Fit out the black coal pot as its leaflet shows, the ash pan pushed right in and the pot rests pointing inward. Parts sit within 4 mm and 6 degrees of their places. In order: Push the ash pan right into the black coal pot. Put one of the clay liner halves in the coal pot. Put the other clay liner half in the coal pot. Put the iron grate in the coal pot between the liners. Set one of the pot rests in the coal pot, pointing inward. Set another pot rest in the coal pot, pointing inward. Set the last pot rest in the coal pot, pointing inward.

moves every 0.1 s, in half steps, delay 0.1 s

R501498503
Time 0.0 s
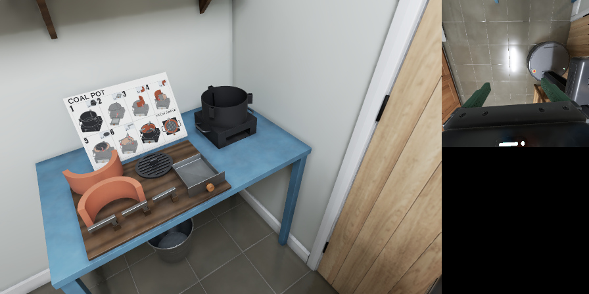C539 R518606233500600500579500562110e595504262

B503500500
B509501500
B519502500
B529503500
B538504500
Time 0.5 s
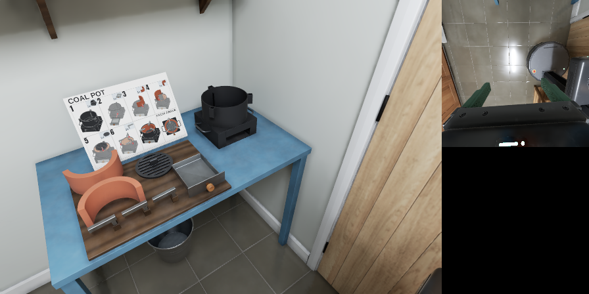C539 R515606237500600500579500562110e592504265

B546505500
B553506500
B559507499
B563507499
B566507500
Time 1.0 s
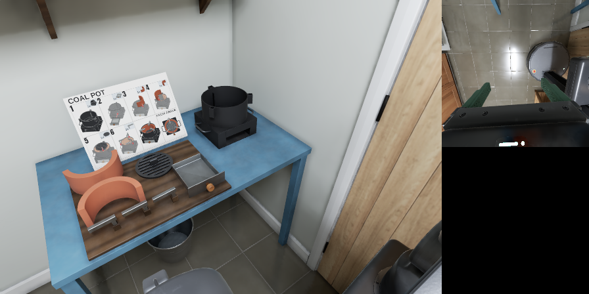C539 R493606259500600500579500562110e569504288

B569508500
B570508500
R499500502 B569507499
B566507499
B563507500
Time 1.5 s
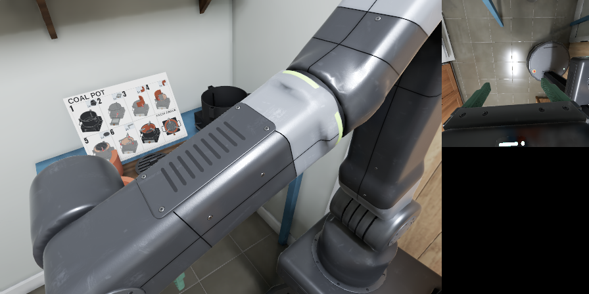C539 R467606286500600500579500561110e543504315

B558507500
B552506500
B545505500
B537504500
B528503500
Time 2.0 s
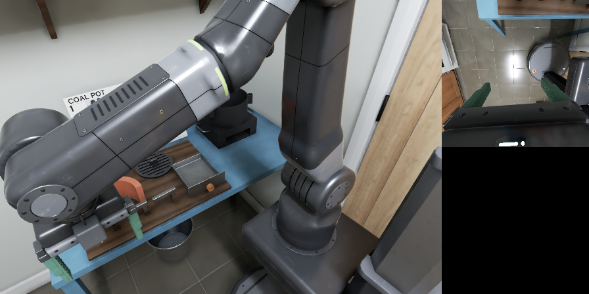C539 R448606306500600500579500561110e525504334

B519502500
B509501500
hold
hold
R502502501 B500500500
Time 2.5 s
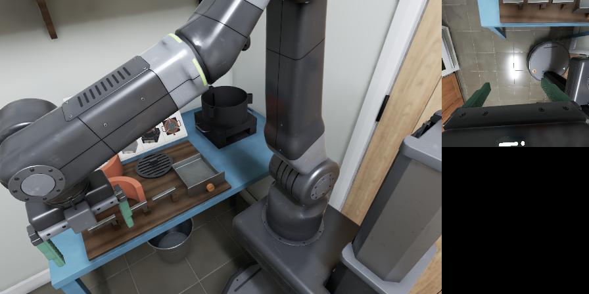C539 R444606309500600500579500561110e521504338

R501512503e498514499
R501528503e500530500
R501542503e498542499
R499546502e496544499
R499542502e498542499
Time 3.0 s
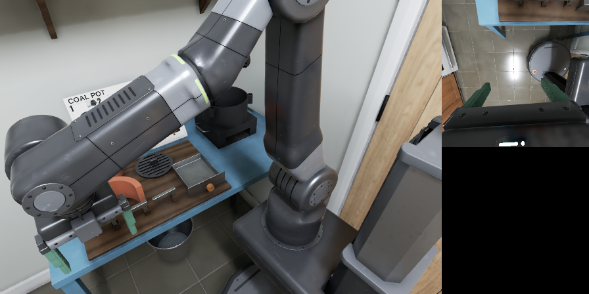C539 R444614309500600500579500561110e521512338

R502530501e504538501
hold
hold
hold
R501502503
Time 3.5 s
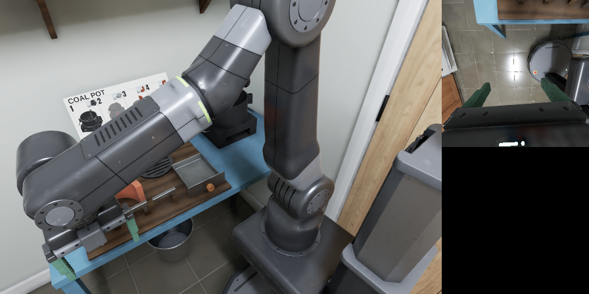C539 R444618309500600500579500561110e521516338

hold
R503500505500502500500
R507506517500508500500
R515512532500516500494
R524518551500524500500
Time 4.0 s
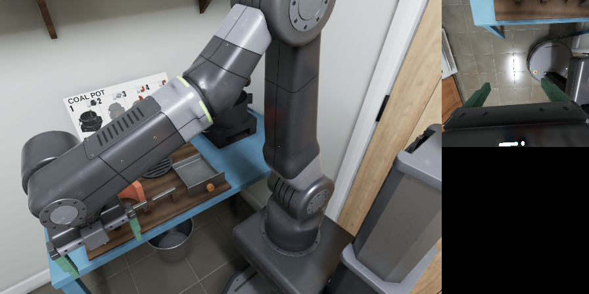C539 R446620312500600500582500557110e522516339

R530524566500532500490
R532528573500536500500
R534530573500536500486
R533528575500536500500
R533528575500538500496
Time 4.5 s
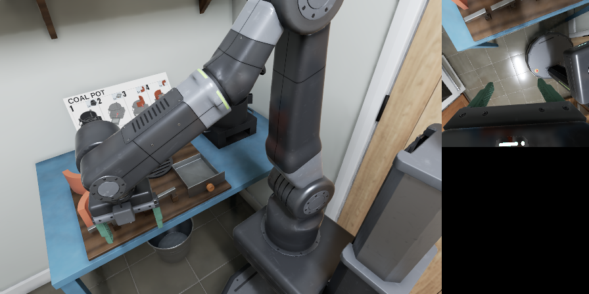C539 R453626329500600500595500531095e526514344

R534528573500538500500
R534528573502536501496
R533528575502536501500
R533528575500536500495
R534528573500536500500
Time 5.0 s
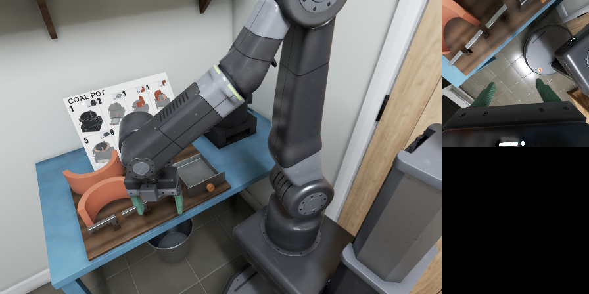C539 R463635351500600499600500493082e530513350

R534528573502536501496
R534528573502538501500
R534530573502538501496
R534530573501536498500
R534528573501536498495
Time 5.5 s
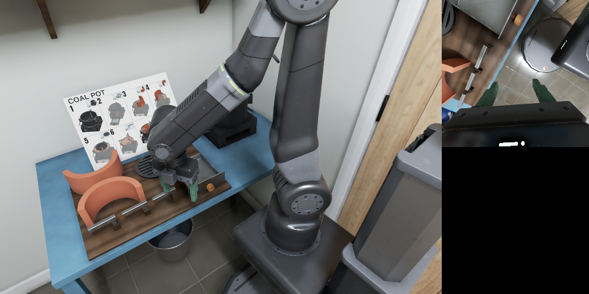C539 R472643370500600499591500459074e529513354

R531528575502536501500
R533530575502536501496
R534530573502538501500
R534528573503538499496
R532530573501536498500
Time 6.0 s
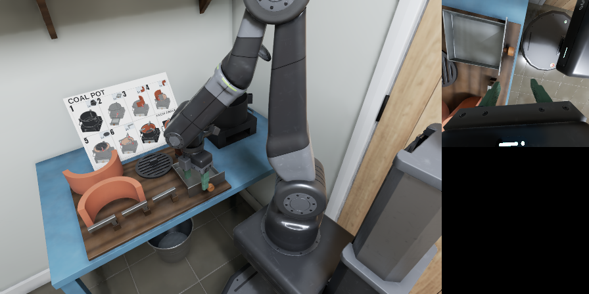C539 R480651390500600499572500430061e522515361

R530532570500534500500
R524540556502528501500
R515546538503518499500
R507540519503508499500
R502526507
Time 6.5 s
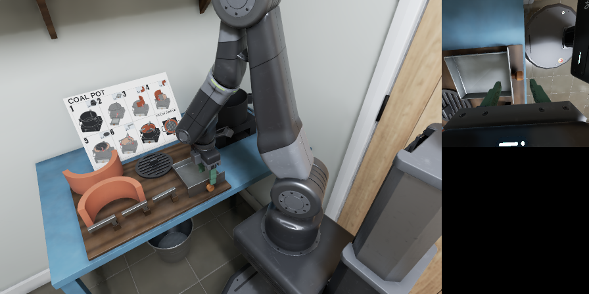C539 R486662403500600500555500417061e511520372

R502512501
hold
hold
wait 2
R503514499
R503530499
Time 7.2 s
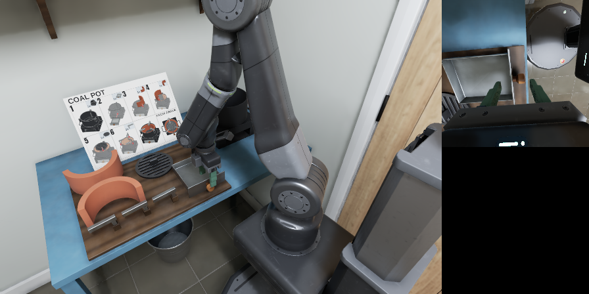C539 R486663403500600500555500417061e510520373

R503540499500502500500
R503542499
R503532499
R503520499
R503508499
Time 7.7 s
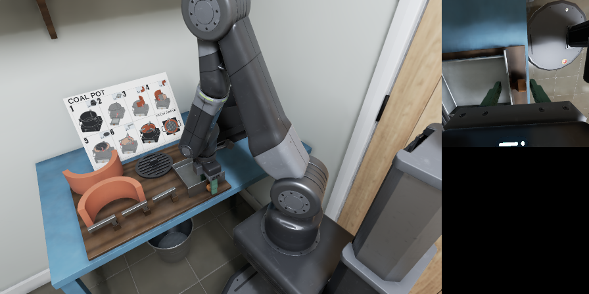C539 R486673402500600500554500416061e499526378

R500502500
hold
R502500501500500500460
R503500499500500500460
R503500499500500500460
R500498500
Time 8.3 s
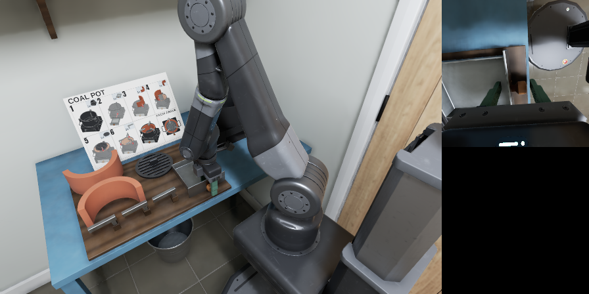C539 R486674402500600500554500416054e498527378

R500498500500500500460
R500498500499500502490
R503498499499500502490
R502498501500500500490
hold
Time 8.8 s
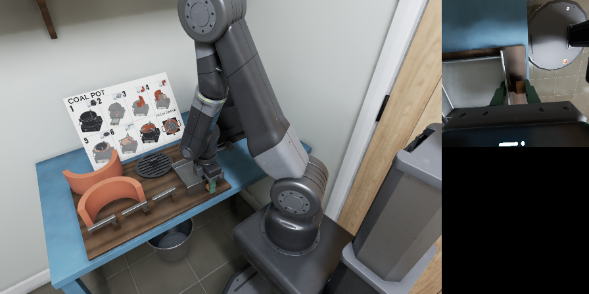C539 R486674402500600500554500416036e498527378

hold
hold
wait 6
R506480502
R517464507
R545468524
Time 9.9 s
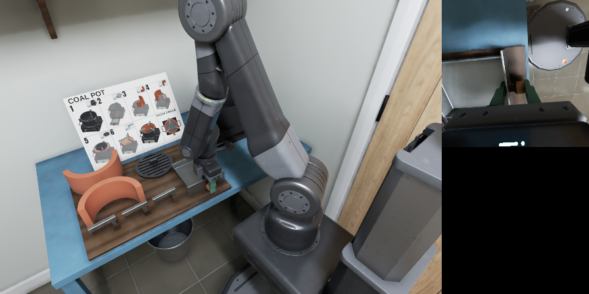C539 R487671403500600499554499416036e503524377

R572484544502502501500
R588496555502504501500
R591502556502504501500
R593504556
R593504556503502499500
